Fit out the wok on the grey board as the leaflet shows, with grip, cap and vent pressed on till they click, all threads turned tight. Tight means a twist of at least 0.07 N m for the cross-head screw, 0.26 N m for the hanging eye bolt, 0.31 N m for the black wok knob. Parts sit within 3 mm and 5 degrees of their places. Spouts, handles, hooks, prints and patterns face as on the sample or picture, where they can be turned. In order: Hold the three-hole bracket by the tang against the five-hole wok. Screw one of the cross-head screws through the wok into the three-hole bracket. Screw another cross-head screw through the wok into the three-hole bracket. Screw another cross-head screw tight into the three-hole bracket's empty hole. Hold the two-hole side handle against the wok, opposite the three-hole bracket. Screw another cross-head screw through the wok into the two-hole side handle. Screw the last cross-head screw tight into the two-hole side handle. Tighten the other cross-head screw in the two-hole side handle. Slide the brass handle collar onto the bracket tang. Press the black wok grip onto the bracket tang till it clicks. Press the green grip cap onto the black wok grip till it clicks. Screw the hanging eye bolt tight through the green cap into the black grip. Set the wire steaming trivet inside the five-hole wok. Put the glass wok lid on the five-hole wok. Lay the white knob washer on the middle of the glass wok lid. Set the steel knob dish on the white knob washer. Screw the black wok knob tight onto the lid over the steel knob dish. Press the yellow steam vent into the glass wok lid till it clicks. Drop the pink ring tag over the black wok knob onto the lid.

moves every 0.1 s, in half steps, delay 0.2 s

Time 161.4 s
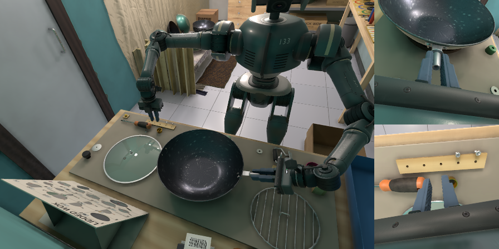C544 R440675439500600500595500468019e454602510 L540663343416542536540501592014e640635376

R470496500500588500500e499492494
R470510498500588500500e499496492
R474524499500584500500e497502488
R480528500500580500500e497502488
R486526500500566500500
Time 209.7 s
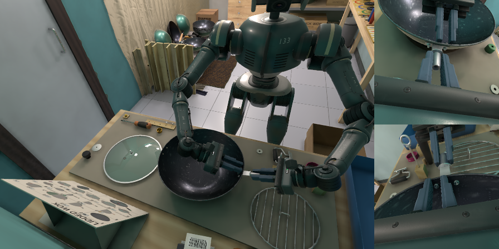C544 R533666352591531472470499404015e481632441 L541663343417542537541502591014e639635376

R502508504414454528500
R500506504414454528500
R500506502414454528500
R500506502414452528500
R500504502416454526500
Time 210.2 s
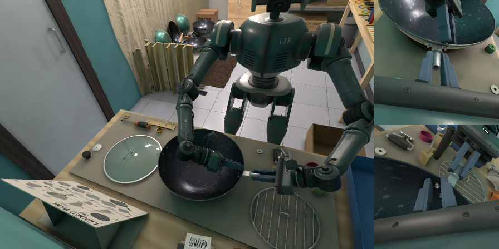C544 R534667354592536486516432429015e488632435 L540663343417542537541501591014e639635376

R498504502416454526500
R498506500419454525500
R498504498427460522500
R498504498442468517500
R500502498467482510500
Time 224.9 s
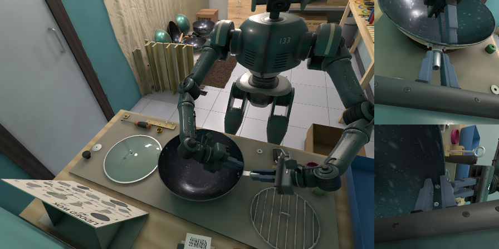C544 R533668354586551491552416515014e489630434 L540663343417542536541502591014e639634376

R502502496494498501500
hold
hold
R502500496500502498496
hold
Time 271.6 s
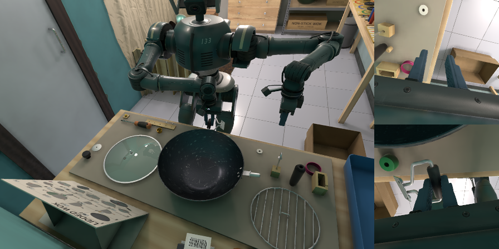C544 R510673421500600500403500524017e437613438 L578647390500600500541500591032e632599443

R456440481503504506500
R444432475505506509500
R429430468505506511500
R420436464505506513500
R412448461505506513500
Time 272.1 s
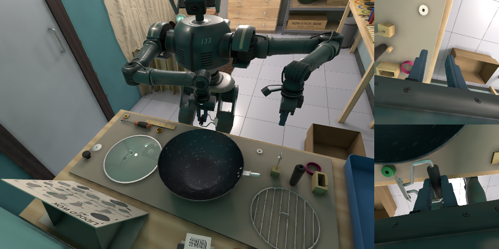C544 R499660416495600503404494527017e432606439 L578647390500600500541500591032e631599443

R408460459505506511500
R404476457505506511500e461460520
R402488456503506510500e468460518
R399494454503506512500e470482517
R399498454503506510500e474498513
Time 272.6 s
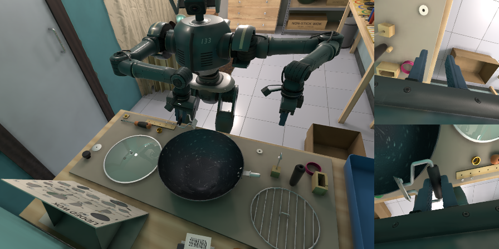C544 R475650405485599508407483532017e422596443 L578647390500600500541500591032e631598443

R401500454503506510500e480494512
R403502454503506512500e489496507
R408514457503506512500
R420532464503506512500
R450554478501504508500
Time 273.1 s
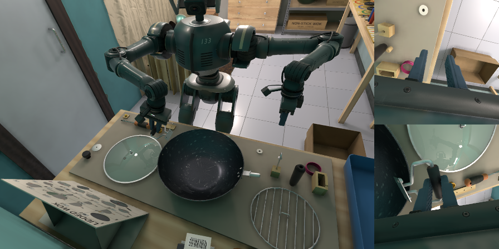C544 R449650393476596512411473536017e416593446 L578647390500600500541500591032e631599443

R483564492500502504500
R500554500
R502536500500500502500
R502518500
hold
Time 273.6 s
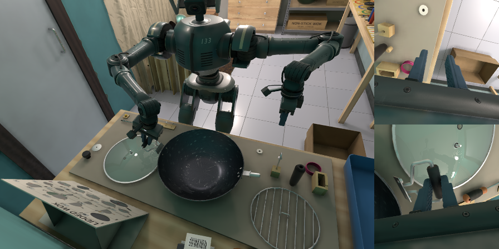C544 R440663389471595514413468538017e416599445 L578647390500600500541500591032e631598443

hold
hold
hold
R502498500
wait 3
R502502496
R507506495
R509508493
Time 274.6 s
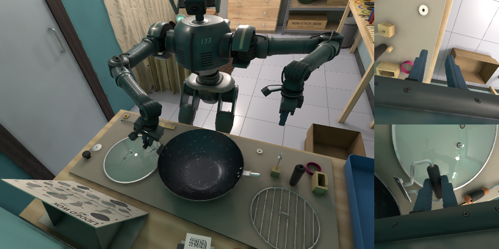C544 R440664389471595514413468538017e417600445 L578647390500600500541500591032e631598443

R509508493498500500500
R509508493
R509508493498498500500
R509502495
R506498497
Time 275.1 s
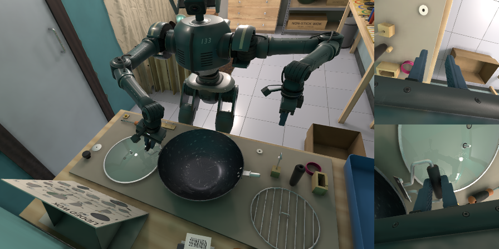C544 R442666387471595513413468538017e419602444 L578647390500600500541500591032e631598443

R506496499
R506496499
R506496497
R504496496
R504496498
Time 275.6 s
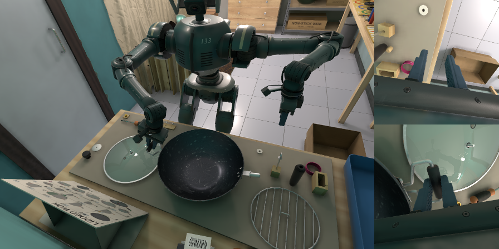C544 R444666387471595512413468538017e421602443 L578647390500600500541500591032e631598443

hold
hold
R502500500
hold
hold
R500500498
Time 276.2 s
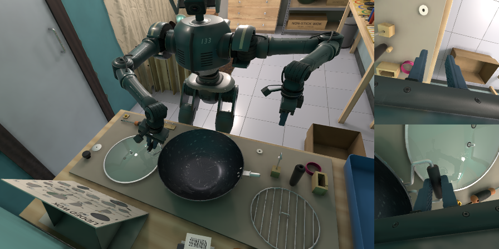C544 R445665386470595512413468538017e422601443 L578647390500600500541500591032e631598443

R500500498502500498500
hold
hold
hold
Re504482498
Re510460497
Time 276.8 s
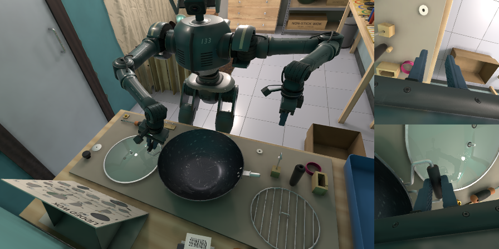C544 R445665386471595513413468537017e422602442 L578647390500600500541500591032e631598443

R502498498e519450496
Re523450497
Re520456500
Re522458501
Re528458499
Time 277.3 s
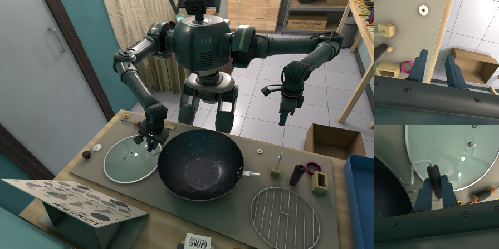C544 R445666386471595513413468537017e426593442 L578647390500600500541500591032e631599443

R502498500498500500500e532456500
Re524470501
hold
hold
hold
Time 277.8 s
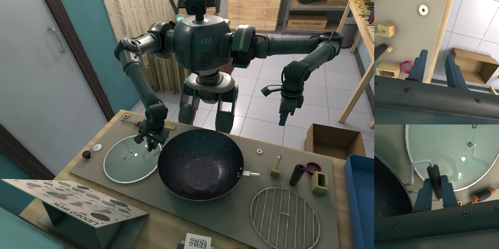C544 R445666386470595513413468538017e433583442 L578647390500600500541500591032e631599443

L479506510500504500489
L453510519500508500500
L428516528500512500500
L411520536500514500500
L401524541500516500500
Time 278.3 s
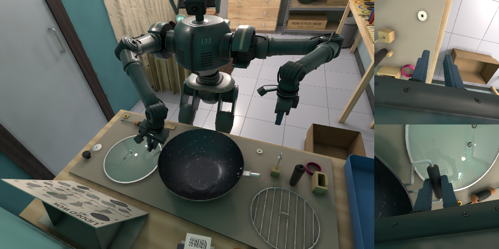C544 R445665386470595513413468538017e433582442 L574648392500600500543500590022e631599441

L397524540500518500500
L396524542500518500500
L396524542500518500500e426536407
L396524542500518502500e416536412
L397524540500518502500e401538416
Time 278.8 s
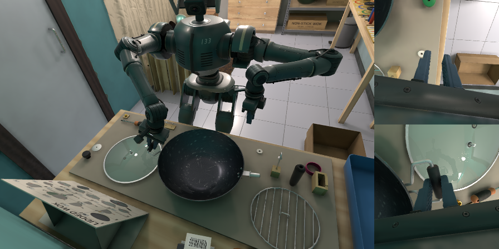C544 R445666386470595513413468538017e433582442 L548654403501600500556500583021e620607421

L396526542500518500500e389538420
R500498498 L394524542500518500500e381538430
L394524542500518500500
L396524542500518502500
L396524542500518502500
